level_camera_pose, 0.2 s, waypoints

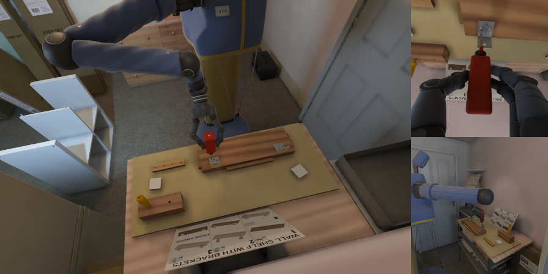R -33 694 445, 16 70 -69, 98 -1 21, 36, tips 0 -29 176, 15 29 178, -15 29 177. Camera 914, -6 82 57, 100 7 0
R492674361516570431598499521036t500500500i500500500m500500500

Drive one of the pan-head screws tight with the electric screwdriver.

R492675361516570431598499521021t500527490i500478493m500478493
